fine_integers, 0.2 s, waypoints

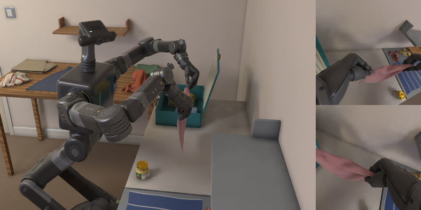R 456 -54 282, -19 33 -92, 98 5 -18, 0, tips 15 45 124, 22 53 126, 3 47 124, -13 47 122, -28 49 110. L 453 159 321, -13 -75 -65, -96 -5 26, 0, tips 12 -50 123, 22 -51 126, 4 -53 128, -12 -47 122, -27 -49 109. Base. Camera 644 -1337 951, -20 88 -44, 98 22 0
45614,-5403,28199,-19315,-19713,-1510,0,1462,4474,12397,2237,5290,12646,289,4726,12388,-1294,4658,12166,-2757,4861,10951,45295,15889,32135,17859,-15074,5398,0,1245,-5002,12332,2243,-5122,12599,357,-5300,12833,-1245,-4726,12173,-2725,-4889,10941,0,0,0

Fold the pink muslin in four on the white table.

46431,-5540,27290,-19616,-19198,-2285,35,2087,8207,10139,1813,2611,11294,504,3867,11931,-1294,4653,12167,-2749,4858,10951,45281,15846,32034,17854,-15081,5384,0,2037,-8725,10078,1818,-2672,11407,558,-3485,11866,-1244,-4719,12172,-2707,-4966,10935,-6,-11,-2
